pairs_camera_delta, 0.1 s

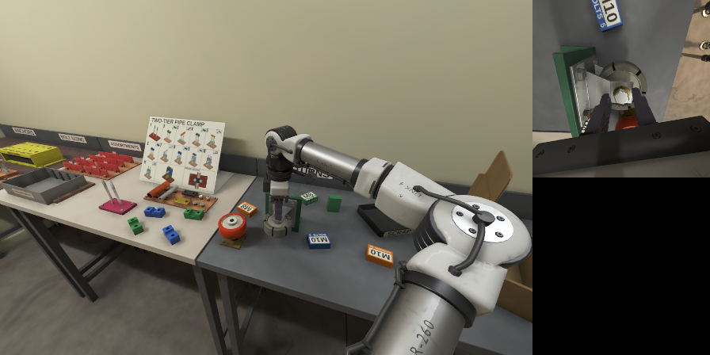R 36 103 597, 0 87 49, -4 49 -87, 33. Base. Camera 515, 0 -87 -49

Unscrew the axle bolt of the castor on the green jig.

position x=+0 y=+0 z=+0 rotation rx=+0.0 ry=+0.3 rz=+0.0 grip=-33
